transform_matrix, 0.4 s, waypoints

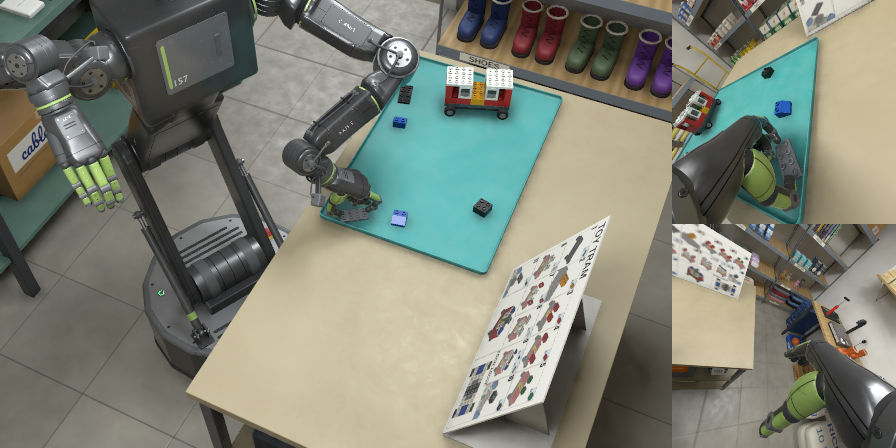R 369 -327 1262, 0 0 -100, 100 0 0, 96, tips 15 -12 123, 21 106 124, 4 106 125, -13 107 122, -28 104 102. L 405 173 833, 0 1 -100, -44 -90 -1, 33, tips 15 -14 109, 16 -80 110, 6 -44 74, -10 -40 66, -22 -39 59. Base. Camera 1391 -532 2323, -52 34 -78, 58 81 -3
right matrix: 0.002 1.000 -0.001 0.369 1.000 -0.002 0.003 -0.327 0.003 -0.001 -1.000 1.262; gripper: 0.096; thumb: 0.015 -0.012 0.123; index: 0.021 0.106 0.124; middle: 0.004 0.106 0.125; ring: -0.013 0.107 0.122; little: -0.028 0.104 0.102
left matrix: 0.896 -0.445 -0.003 0.405 -0.445 -0.896 0.012 0.173 -0.008 -0.009 -1.000 0.833; gripper: 0.033; thumb: 0.015 -0.014 0.109; index: 0.016 -0.080 0.110; middle: 0.006 -0.044 0.074; ring: -0.010 -0.040 0.066; little: -0.022 -0.039 0.059
base: 0.000 0.000 0.000

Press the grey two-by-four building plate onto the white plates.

right matrix: 0.001 1.000 -0.001 0.368 1.000 -0.001 0.003 -0.327 0.003 -0.001 -1.000 1.262
left matrix: 0.891 -0.453 -0.002 0.404 -0.453 -0.891 0.011 0.173 -0.007 -0.009 -1.000 0.828; gripper: 0.015; thumb: 0.016 -0.020 0.108; index: 0.016 -0.073 0.108; middle: 0.006 -0.044 0.072; ring: -0.010 -0.040 0.065; little: -0.021 -0.039 0.059
